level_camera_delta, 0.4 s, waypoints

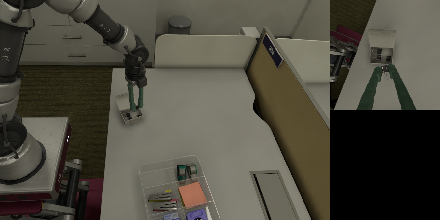R -59 713 627, 1 100 1, 75 -1 66, 18. Camera 812, 6 76 65, 100 -7 0

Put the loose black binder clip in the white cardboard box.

R487516517501529501494
